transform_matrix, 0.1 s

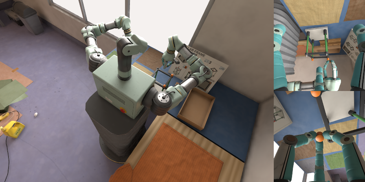R 479 -58 1047, 0 0 -100, -66 75 0, 14, tips 0 -15 146, 14 8 147, -11 7 145. L 453 231 1051, -10 -54 -84, 93 26 -27, 142, tips 0 82 147, 71 -41 147, -71 -41 147. Base. Camera -314 -267 1875, 47 26 -85, 58 -81 7
right matrix: -0.751 -0.660 0.004 0.479 -0.660 0.751 0.001 -0.058 -0.003 -0.002 -1.000 1.047; gripper: 0.014; thumb: 0.000 -0.015 0.146; index: 0.014 0.008 0.147; middle: -0.011 0.007 0.145
left matrix: -0.364 0.927 -0.096 0.453 0.801 0.259 -0.540 0.231 -0.475 -0.273 -0.836 1.051; gripper: 0.142; thumb: 0.000 0.082 0.147; index: 0.071 -0.041 0.147; middle: -0.071 -0.041 0.147
base: 0.000 0.000 0.000

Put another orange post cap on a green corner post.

right matrix: -0.811 -0.585 0.003 0.461 -0.585 0.811 -0.001 -0.020 -0.002 -0.002 -1.000 1.045; gripper: 0.000; thumb: 0.000 -0.010 0.144; index: 0.010 0.003 0.145; middle: -0.010 0.006 0.145
left matrix: -0.364 0.926 -0.096 0.453 0.801 0.259 -0.540 0.231 -0.475 -0.274 -0.836 1.051
